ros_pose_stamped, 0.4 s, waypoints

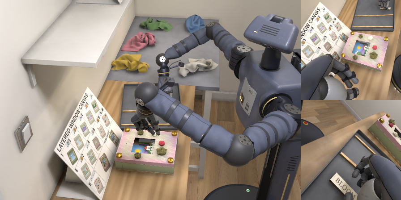R 371 -412 26, -1 -1 -100, 1 100 -1, 19, tips 17 23 106, 17 71 107, 6 44 74, -10 40 66, -21 39 60. L 529 191 345, -36 14 -92, -45 84 30, 4, tips 15 -37 125, 24 -56 125, 6 -56 125, -10 -40 67, -22 -39 60. Base. Camera 664 1133 1165, -10 -80 -59, -99 14 -2
right_pose: {position: {x: 0.3713, y: -0.4122, z: 0.0261}, orientation: {x: -0.005, y: -1.000, z: 0.003, w: 0.004}}
right_gripper: {position: 0.0187}
right_thumb: {thumb_x: 0.0165, thumb_y: 0.0234, thumb_z: 0.1063}
right_index: {index_x: 0.0168, index_y: 0.0707, index_z: 0.1074}
right_middle: {middle_x: 0.0063, middle_y: 0.0436, middle_z: 0.0743}
right_ring: {ring_x: -0.0096, ring_y: 0.0400, ring_z: 0.0663}
right_little: {little_x: -0.0214, little_y: 0.0391, little_z: 0.0598}
left_pose: {position: {x: 0.5294, y: 0.1913, z: 0.3450}, orientation: {x: 0.256, y: -0.946, z: -0.117, w: 0.158}}
left_gripper: {position: 0.0043}
left_thumb: {thumb_x: 0.0153, thumb_y: -0.0369, thumb_z: 0.1248}
left_index: {index_x: 0.0242, index_y: -0.0563, index_z: 0.1251}
left_middle: {middle_x: 0.0063, middle_y: -0.0560, middle_z: 0.1249}
left_ring: {ring_x: -0.0098, ring_y: -0.0402, ring_z: 0.0666}
left_little: {little_x: -0.0216, little_y: -0.0391, little_z: 0.0598}
base: {forward: 0.0000, left: 0.0000, turn_left: 0.000}

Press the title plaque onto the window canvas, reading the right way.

right_pose: {position: {x: 0.3723, y: -0.4158, z: 0.0198}, orientation: {x: -0.130, y: -0.991, z: -0.001, w: -0.001}}
right_gripper: {position: 0.0186}
right_thumb: {thumb_x: 0.0164, thumb_y: 0.0232, thumb_z: 0.1064}
right_index: {index_x: 0.0167, index_y: 0.0710, index_z: 0.1072}
right_middle: {middle_x: 0.0063, middle_y: 0.0436, middle_z: 0.0746}
right_ring: {ring_x: -0.0097, ring_y: 0.0400, ring_z: 0.0664}
right_little: {little_x: -0.0207, little_y: 0.0394, little_z: 0.0593}
left_pose: {position: {x: 0.5292, y: 0.1915, z: 0.3452}, orientation: {x: 0.256, y: -0.946, z: -0.117, w: 0.159}}
left_gripper: {position: 0.0042}
left_thumb: {thumb_x: 0.0153, thumb_y: -0.0371, thumb_z: 0.1247}
left_index: {index_x: 0.0240, index_y: -0.0568, index_z: 0.1255}
left_middle: {middle_x: 0.0063, middle_y: -0.0558, middle_z: 0.1251}
left_ring: {ring_x: -0.0099, ring_y: -0.0402, ring_z: 0.0667}
left_little: {little_x: -0.0215, little_y: -0.0391, little_z: 0.0599}
